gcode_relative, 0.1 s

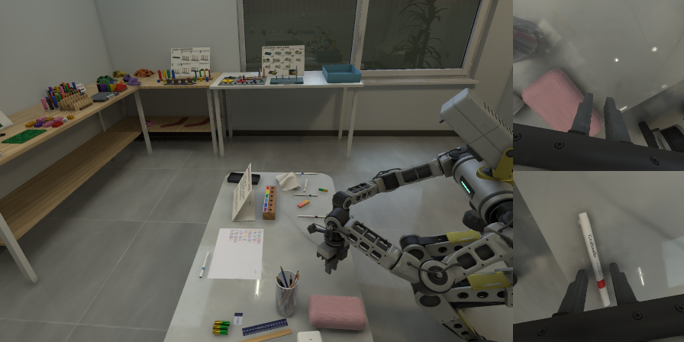R 520 -22 13, 0 0 -100, 100 2 0, 33. L 554 257 125, 0 0 -100, -64 -77 0, 18. Base. Camera 616 1014 919, 21 -85 -49, -97 -22 -4

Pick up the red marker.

T1 G91 G1 X0.0 Y0.0 Z0.0 A0.0 B0.0 C0.0 S0.0
